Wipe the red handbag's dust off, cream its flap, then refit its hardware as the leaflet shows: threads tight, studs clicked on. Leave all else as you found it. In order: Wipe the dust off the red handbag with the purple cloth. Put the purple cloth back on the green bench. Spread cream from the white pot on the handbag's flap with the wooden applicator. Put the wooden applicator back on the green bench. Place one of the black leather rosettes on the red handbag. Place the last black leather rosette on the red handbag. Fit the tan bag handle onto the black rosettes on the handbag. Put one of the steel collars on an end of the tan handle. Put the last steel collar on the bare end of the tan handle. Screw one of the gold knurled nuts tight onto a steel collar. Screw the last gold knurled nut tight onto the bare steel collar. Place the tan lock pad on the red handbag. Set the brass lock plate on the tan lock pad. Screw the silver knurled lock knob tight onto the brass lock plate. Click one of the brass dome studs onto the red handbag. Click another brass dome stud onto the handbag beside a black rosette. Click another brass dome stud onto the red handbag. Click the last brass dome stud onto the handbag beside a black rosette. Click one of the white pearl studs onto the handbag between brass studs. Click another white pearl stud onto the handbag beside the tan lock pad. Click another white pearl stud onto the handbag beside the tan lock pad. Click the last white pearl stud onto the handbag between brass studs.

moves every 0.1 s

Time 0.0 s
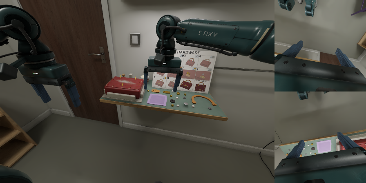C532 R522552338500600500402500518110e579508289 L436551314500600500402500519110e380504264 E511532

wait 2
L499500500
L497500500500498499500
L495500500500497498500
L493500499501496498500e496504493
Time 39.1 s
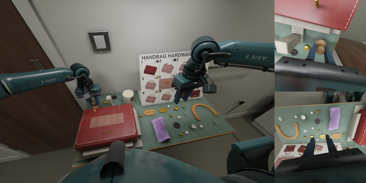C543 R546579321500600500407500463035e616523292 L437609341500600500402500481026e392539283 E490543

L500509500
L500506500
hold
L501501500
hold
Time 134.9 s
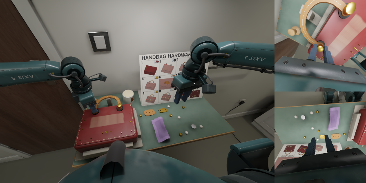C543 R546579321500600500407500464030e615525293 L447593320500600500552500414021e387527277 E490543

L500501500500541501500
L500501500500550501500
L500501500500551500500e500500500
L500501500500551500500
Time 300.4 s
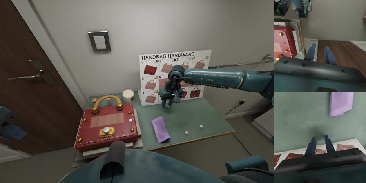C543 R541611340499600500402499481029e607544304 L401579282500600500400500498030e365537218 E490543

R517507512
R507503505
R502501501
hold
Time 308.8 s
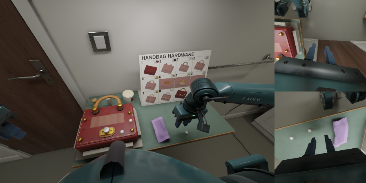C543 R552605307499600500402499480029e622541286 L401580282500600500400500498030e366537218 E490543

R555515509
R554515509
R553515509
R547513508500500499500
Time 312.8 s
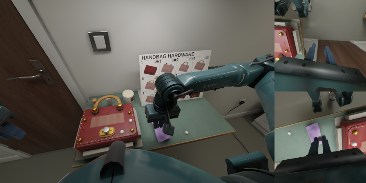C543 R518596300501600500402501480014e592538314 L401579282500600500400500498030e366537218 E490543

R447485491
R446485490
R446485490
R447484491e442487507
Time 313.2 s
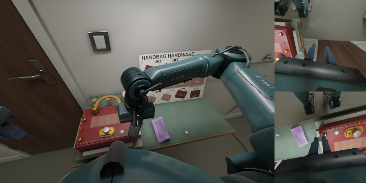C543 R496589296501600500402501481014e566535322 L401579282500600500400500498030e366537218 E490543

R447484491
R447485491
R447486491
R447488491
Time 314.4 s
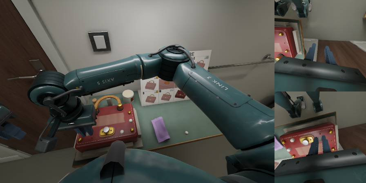C543 R454588288500600500402500480014e524532317 L401579282500600500400500498030e366537218 E490543

R500509500
R500518500
R501520500
R501515500
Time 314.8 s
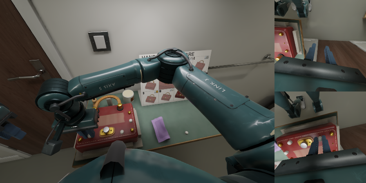C543 R454593288500600500402500480014e524535317 L401579282500600500400500498030e366537218 E490543

R500511500
R500509500
R500506500
hold
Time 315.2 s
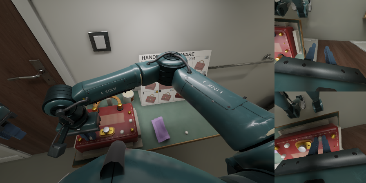C543 R454597288500600500402500480014e524537317 L401579282500600500400500498030e366537218 E490543

R500501500
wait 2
R500504500
R500508500
R500511500
R500514500
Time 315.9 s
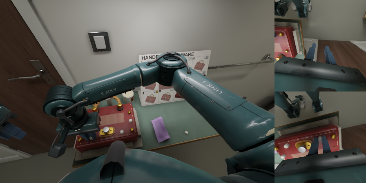C543 R454598288500600500402500480014e524538317 L401579282500600500400500498030e365537218 E490543

R500514500
hold
hold
R500507500
R500502500
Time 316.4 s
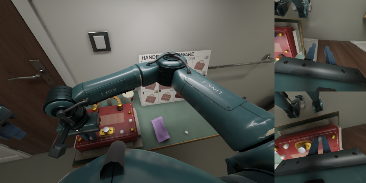C543 R454598288500600500402500480014e524538317 L401579282500600500400500498030e365537218 E490543

R500500500
R500499500
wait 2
R500498500500500500510
R500498500500500500509
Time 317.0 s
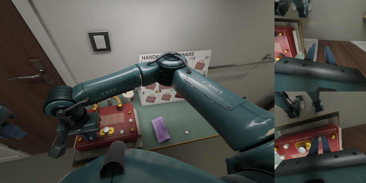C543 R454598288500600500402500480016e524537317 L401579282500600500400500498030e366537218 E490543

hold
hold
R502493500
R504480501
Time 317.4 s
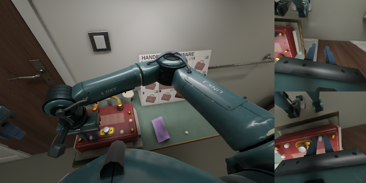C543 R455596288500600500402500480023e524537317 L401579282500600500400500498030e366537218 E490543

R515474503
R533478507
R547488509500500500506
R552497510
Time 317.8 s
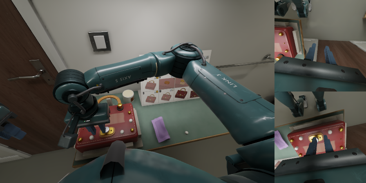C543 R464588290500600500402500480024e536532321 L401579282500600500400500498030e366537218 E490543

R553503510
R554506510
R553506510
R554506510
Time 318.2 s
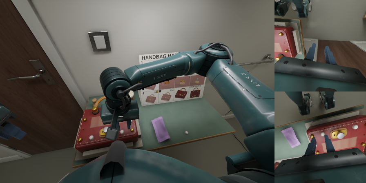C543 R486589295499600500402499480029e559533323 L401579282500600500400500498030e366537218 E490543

R553506510
R554507510
R553506510e559501480
R553506510
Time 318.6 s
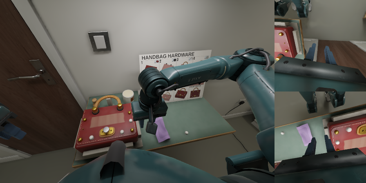C543 R511592300499600500402499480029e585535317 L401579282500600500400500498030e366537217 E490543

R553505510
R554506510
R553506510
R553506510
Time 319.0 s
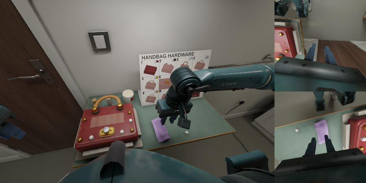C543 R533594304499600500402499480029e609537302 L401579282500600500400500498030e365537218 E490543

R553509509
R552514507
R545524503
R535534497
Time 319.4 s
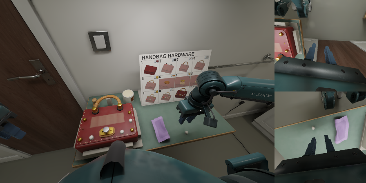C543 R552598307499600500402499480029e625540280 L401579282500600500400500498030e365537218 E490543

R523537493500500499500
R511530492
R503519495
R500508498
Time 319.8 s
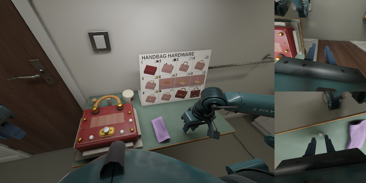C543 R561613305500600500402500480029e628542274 L401579282500600500400500498030e366537218 E490543

hold
hold
R499506499
R498512497
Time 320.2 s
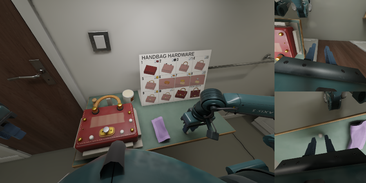C543 R561613305500600500402500480029e628543274 L401579282500600500400500498030e366537218 E490543

R499513497
R500510499
R500506500
hold
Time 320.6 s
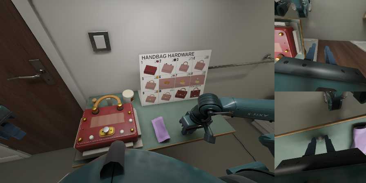C543 R560618304500600500402500480029e627544275 L401579282500600500400500498030e366537218 E490543

hold
R500500500500500500471
hold
hold
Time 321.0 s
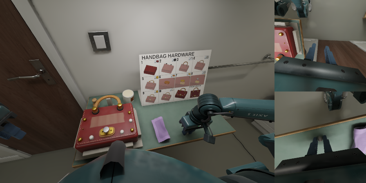C543 R560619304500600500402500481015e627544275 L401579282500600500400500498030e366537218 E490543

hold
hold
hold
R499485502
R498470505
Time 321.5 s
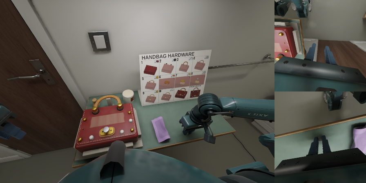C543 R560617304500600500402500481014e627543275 L401579282500600500400500498030e365537218 E490543

R493459509e499489506
R487456510
R472462508
R457474503
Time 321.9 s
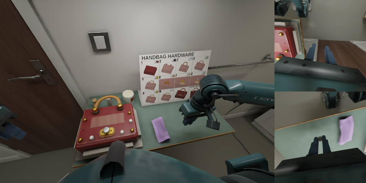C543 R554600308500600501402500480014e625540281 L401580282500600500400500498030e365537218 E490543

R448484499e464493555 Le500501500
R446490497e458493554
R446492495e452494550
R446493495e450494544
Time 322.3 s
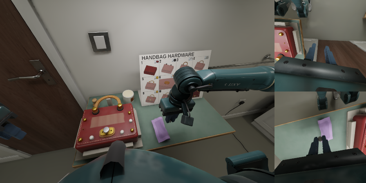C543 R535595306501600500402501480014e607537304 L401580282500600500400500498030e366537218 E490543

R446493495
R445493495
R446493495
R446494495
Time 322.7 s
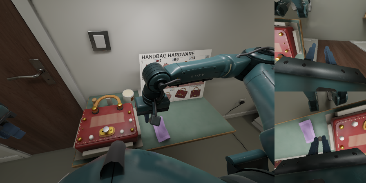C543 R509590304501600500402501480014e583534318 L401579282500600500400500498030e366537218 E490543

R447493495
R446493495
R446493496
R446493496e446494502
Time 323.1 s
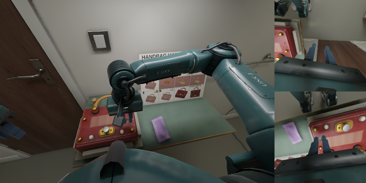C543 R489588301501600500402501480014e558533323 L401579282500600500400500498030e366537218 E490543

R446493495e448494498
R447493495e449495494
R446494496e450495490
R446494496e450495486
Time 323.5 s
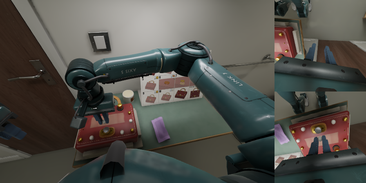C543 R464586299501600500402501481014e536531320 L401580282500600500400500498030e366537218 E490543

R447497496e451499483
R451500496
R464507498
R479512500
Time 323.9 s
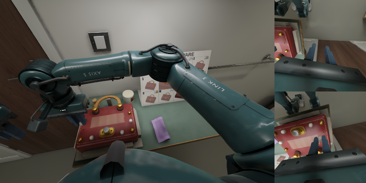C543 R444586296501600499402501480014e517531313 L401580282500600500400500498030e366537218 E490543

R492509501
R498504501
hold
hold
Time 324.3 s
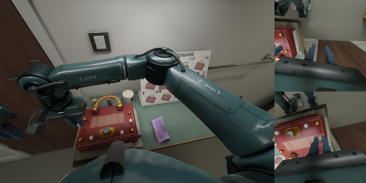C543 R442588297500600500402500480014e516533312 L401580282500600500400500498030e366537218 E490543

R500509500
R500518499
R500519499
R500515500
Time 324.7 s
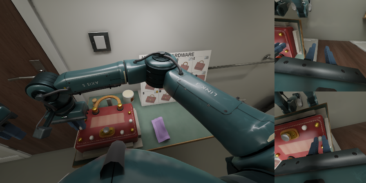C543 R442594296500600500402500480014e515536312 L401580282500600500400500498030e366537218 E490543

R500511500
R500509500
R500506500
hold
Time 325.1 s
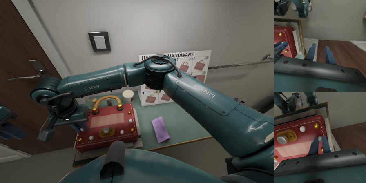C543 R442597297500600500402500480014e515537312 L401580282500600500400500498030e366537218 E490543

R500501500
hold
R500502500
R500505500
R500508500
R500512500
R500515500
hold
